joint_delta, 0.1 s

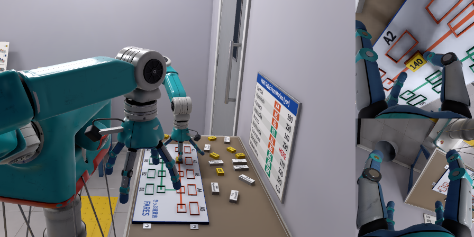R joints 123 92 -94 119 -59 95 153, 368 -330 1118, 0 0 -100, 22 98 0, 126, tips 0 -73 123, 72 0 123, 0 72 123, -72 0 123. L joints 79 72 -87 124 -95 72 -14, 395 272 859, 1 0 -100, 12 -99 0, 46, tips 0 29 123, 92 0 112, 0 -30 124, -96 0 109. Torso joints 408. Base. Camera 480 -838 1435, -8 93 -35, 99 10 3

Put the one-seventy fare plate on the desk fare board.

R500499500500500500500500i500500500 L509511510463532509400492t500497499i504500497m500505499 B500500500
